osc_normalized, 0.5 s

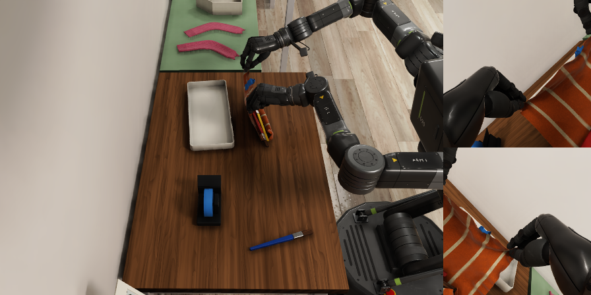R 616 -350 161, 55 8 -83, 79 28 55, 0, tips 16 42 125, 25 49 125, 5 48 126, -10 43 56, -22 42 51. L 615 -144 155, 55 -9 -83, -79 27 -55, 0, tips 14 -45 124, 23 -51 126, 3 -46 124, -10 -43 56, -22 -42 51. Base. Camera 746 867 1078, -2 -68 -74, -100 5 -1

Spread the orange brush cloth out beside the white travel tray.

[0.002, 0.000, 0.004, 0.000, 0.000, 0.000, 1.00, 0.000, 0.000, 0.000, 0.000, 0.000, 0.000, 0.000, 0.000, 0.000, 0.000, 0.000, 0.000, 0.000, 0.000, 0.000, 0.001, 0.001, 0.010, 0.000, 0.000, 0.000, 1.00, 0.000, 0.000, 0.000, 0.000, 0.000, 0.000, 0.000, 0.000, 0.000, 0.000, 0.000, 0.000, 0.000, 0.000, 0.000, 0.000, 0.000, 0.000]
